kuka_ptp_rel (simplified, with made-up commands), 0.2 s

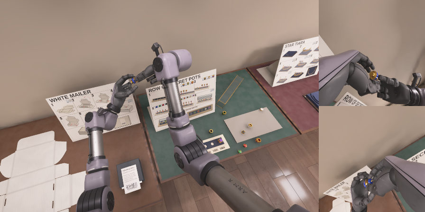R joints 42 -12 87 17 -97 75, 658 -54 379, 5 88 -46, 70 -36 -62, 12, tips 15 34 124, 22 62 125, 5 60 125, -12 43 56, -28 41 51. L joints 31 -7 63 111 -48 -3, 657 -31 364, 0 -91 42, -100 -4 -8, 42, tips 15 -18 124, 23 -76 126, 5 -75 125, -11 -40 66, -27 -38 60. Torso joints 581. Base. Head -17 60. Camera 223 -20 877, 47 -15 -87, -30 -96 0

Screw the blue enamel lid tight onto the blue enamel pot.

R: PTP_REL {A1 -4.88, A2 1.53, A3 4.38, A4 5.77, A5 10.06, A6 -14.02}
R: GRIP(0.0)
L: PTP_REL {A1 -1.09, A2 -1.02, A3 6.60, A4 -16.56, A5 -1.41, A6 24.68}
L: GRIP(43.0)
